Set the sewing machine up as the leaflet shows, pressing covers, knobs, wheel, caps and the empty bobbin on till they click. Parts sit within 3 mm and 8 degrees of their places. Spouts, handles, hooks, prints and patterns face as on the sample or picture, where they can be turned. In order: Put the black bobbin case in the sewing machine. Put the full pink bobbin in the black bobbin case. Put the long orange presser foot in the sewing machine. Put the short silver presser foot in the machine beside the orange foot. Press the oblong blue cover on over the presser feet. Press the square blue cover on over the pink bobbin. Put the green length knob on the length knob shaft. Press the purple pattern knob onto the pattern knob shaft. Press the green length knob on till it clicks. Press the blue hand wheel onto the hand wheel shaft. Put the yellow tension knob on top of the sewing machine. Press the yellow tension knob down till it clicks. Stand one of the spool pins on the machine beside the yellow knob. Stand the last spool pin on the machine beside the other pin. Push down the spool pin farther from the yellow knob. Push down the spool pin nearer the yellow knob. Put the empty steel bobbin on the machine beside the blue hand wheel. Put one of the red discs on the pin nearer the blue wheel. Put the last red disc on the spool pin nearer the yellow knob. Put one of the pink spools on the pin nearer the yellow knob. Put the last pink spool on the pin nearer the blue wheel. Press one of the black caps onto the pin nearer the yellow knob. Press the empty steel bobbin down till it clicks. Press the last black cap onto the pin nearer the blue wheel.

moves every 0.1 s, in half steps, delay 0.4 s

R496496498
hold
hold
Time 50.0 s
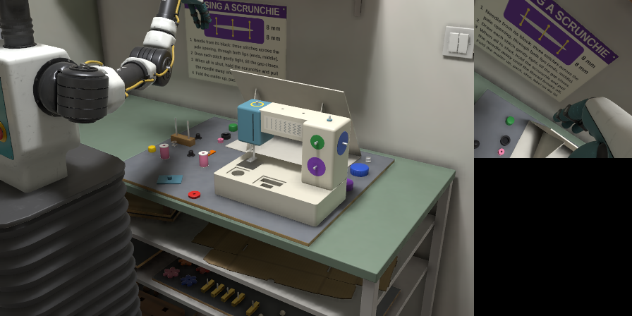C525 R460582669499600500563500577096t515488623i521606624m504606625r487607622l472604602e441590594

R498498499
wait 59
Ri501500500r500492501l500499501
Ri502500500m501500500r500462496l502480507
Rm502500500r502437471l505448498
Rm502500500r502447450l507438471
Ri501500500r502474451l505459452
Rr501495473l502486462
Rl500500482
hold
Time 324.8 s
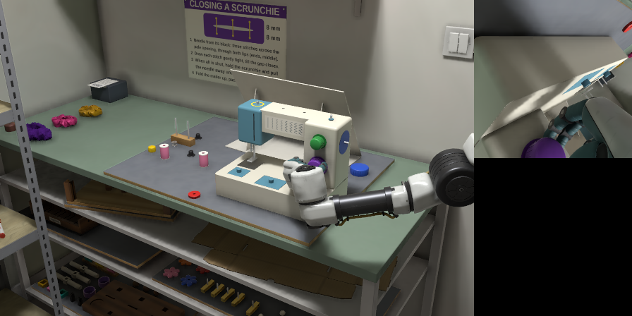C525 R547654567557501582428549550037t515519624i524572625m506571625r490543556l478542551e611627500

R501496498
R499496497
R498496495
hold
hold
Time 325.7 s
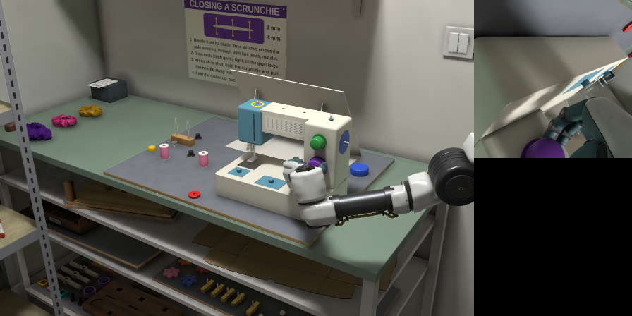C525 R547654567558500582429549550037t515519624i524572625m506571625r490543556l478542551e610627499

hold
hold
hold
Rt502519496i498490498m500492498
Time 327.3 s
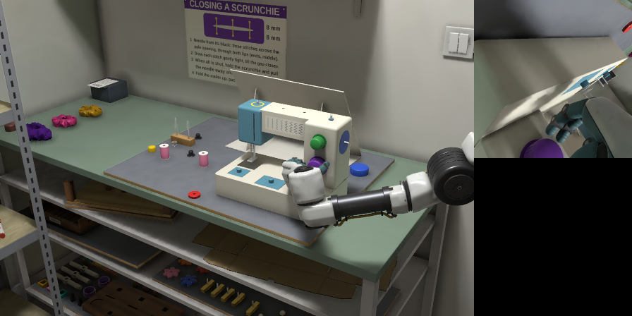C525 R546654566558500581429549551056t515510625i524582625m506582625r490541561l478540555e609627499

R490430475t500501500i500499500m500499500r500501500
R500418485500496500500t501507499i499496499m500496499r500501499l500500499
R505422494t500501500i500499500m500499500r500501500l500500501
R506446496498498499500t500507499i500496499m500496499r500500499l500500499
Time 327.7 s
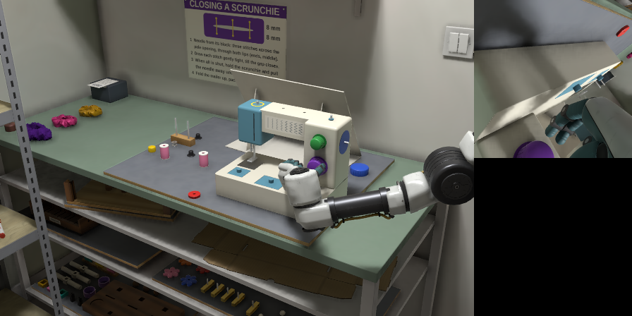C525 R542652561558500582429549550047t515515625i524577626m506577625r490540566l479539559e606624495

R505470498t500499500i500501500m500501500r500500501l500500501
Rt500499500
hold
hold
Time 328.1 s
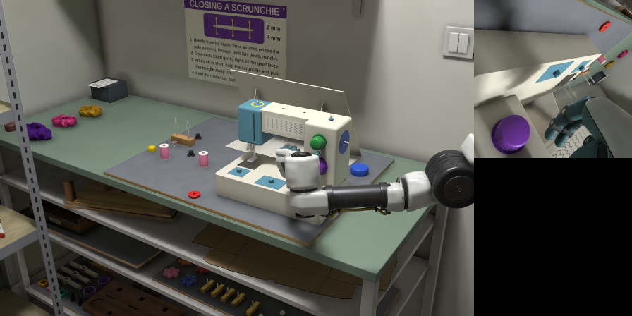C525 R541640559556500583428549549040t515519624i523574625m506574625r490540566l479539559e607626494

hold
hold
hold
R504496497
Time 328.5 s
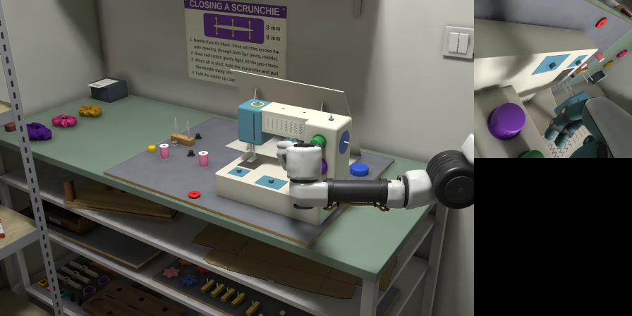C525 R542636559556500583428550548041t515519624i524575625m506575625r490540566l478539560e607626494

hold
hold
hold
hold
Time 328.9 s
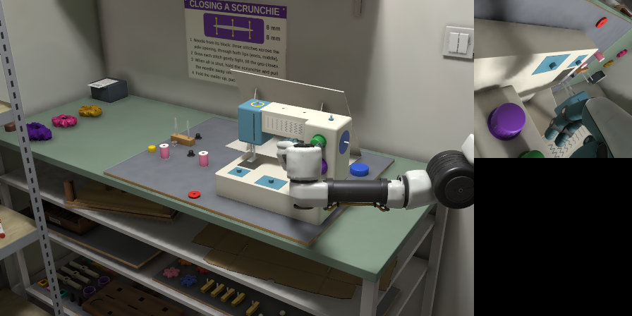C525 R542636559556500583428550548042t515518624i524575625m506575625r490540566l478539560e607626494

hold
hold
hold
R508496511
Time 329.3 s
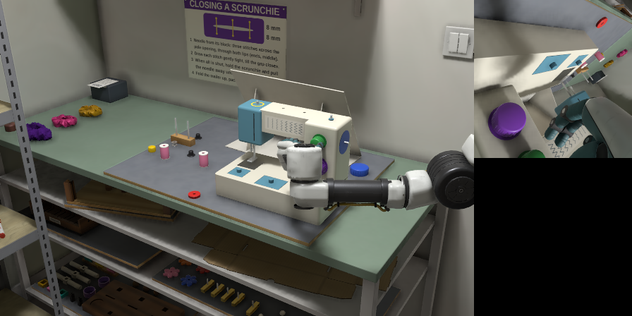C525 R542636559556500583428550548042t515518624i524575625m506575625r490540566l478539560e608626494

R516496523
R522496533503500499500
R521496530
R518496524
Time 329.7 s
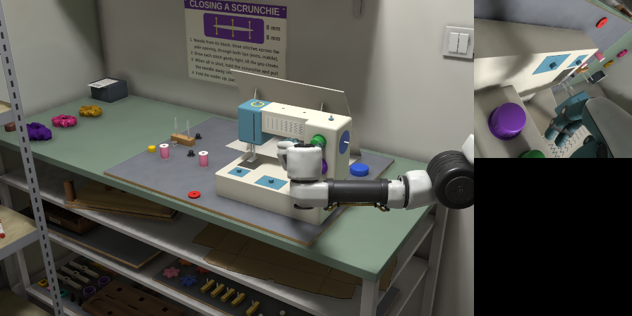C525 R542636559556500583428550548042t515518624i524575625m506575625r490540566l478539560e608626494

R516496518
hold
R505496503
hold
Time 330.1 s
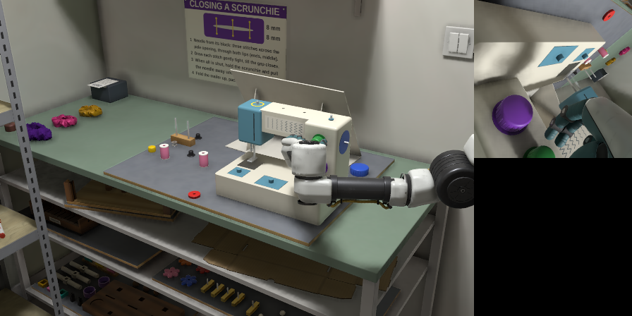C525 R546636565556499583428550549042t515518624i524575625m506575625r490540566l478539560e611628498

Rt500505500i500496500m500496500
hold
Rt500505500m500496500
Rt500504500i500496500m500496500
